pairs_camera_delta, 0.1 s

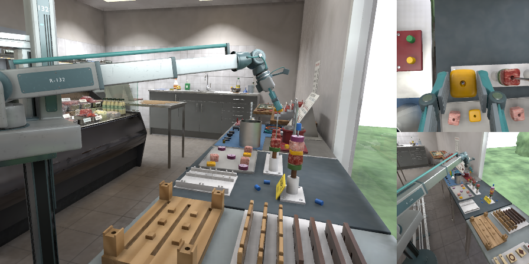R 348 -111 1159, 45 89 3, -29 18 -94, 34. Base. Camera 1167, 3 -98 -20

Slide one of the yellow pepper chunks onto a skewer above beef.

position x=-1 y=+40 z=+8 rotation rx=+0.0 ry=+0.0 rz=-0.1 grip=-2 | base forward=+0 left=+0 turn_left=+0.0
